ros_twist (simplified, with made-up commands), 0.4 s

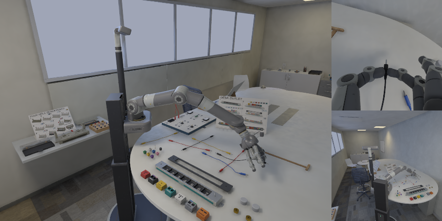R 828 -479 83, 41 -62 -67, -73 -66 17, 4, tips 0 -17 158, 30 93 177, 0 11 160, -30 94 177. Base. Camera 197 -1453 798, 5 94 -35, 100 -7 -2

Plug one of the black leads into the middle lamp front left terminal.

twist: {linear: {x: -0.066, y: 0.104, z: 0.198}, angular: {x: -0.03, y: 0.31, z: 0.11}}
gripper: {position: 0.000}
thumb: {thumb_x: 0.000, thumb_y: 0.015, thumb_z: -0.010}
index: {index_x: 0.000, index_y: 0.000, index_z: 0.000}
middle: {middle_x: 0.000, middle_y: -0.023, middle_z: -0.018}
ring: {ring_x: 0.000, ring_y: 0.000, ring_z: 0.000}
cmd_vel: {linear: {x: 0.000, y: 0.000}, angular: {z: 0.000}}
